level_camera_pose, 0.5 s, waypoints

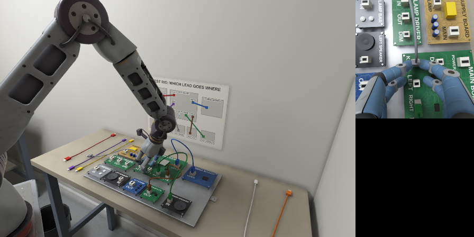R -124 482 722, -34 91 24, 51 -3 86, 8, tips 18 -9 145, 18 15 146, -18 24 146, -18 -25 146. Base. Camera 531, 1 35 94, 100 -3 0
R469620431466591524551497586008t500500500i500500500m500500500r500500500 B500500500

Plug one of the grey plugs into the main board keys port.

R469623430473594519551497586000t500533477i500451461
